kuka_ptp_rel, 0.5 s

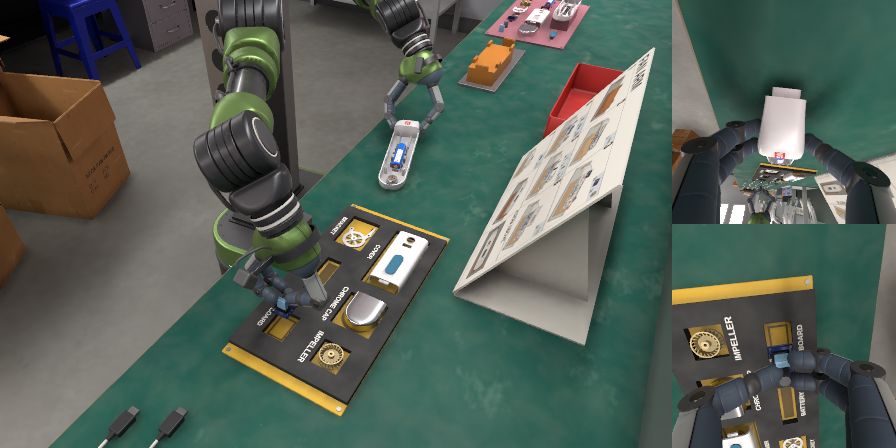R joints 61 32 61 29 -73 121, 408 -729 49, -10 1 -99, -99 10 10, 4, tips 0 -10 127, 12 12 130, -12 11 130. L joints -51 -2 98 -25 -50 -100, 400 -187 38, 7 -57 -82, 99 13 0, 40, tips 0 27 143, 12 -29 146, -12 -32 146. Torso joints 609. Base. Camera 676 -1121 603, -33 68 -66, 90 43 0

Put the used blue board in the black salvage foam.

R: PTP_REL {A1 0.30, A2 1.95, A3 -7.35, A4 0.87, A5 4.39, A6 -3.05}
R: GRIP(0.0)
R: SET_thumb({thumb_x 0.0, thumb_y -3.1, thumb_z 4.0})
R: SET_index({index_x 0.0, index_y 0.9, index_z 1.0})
R: SET_middle({middle_x 0.0, middle_y 1.9, middle_z 1.0})
L: GRIP(25.4)
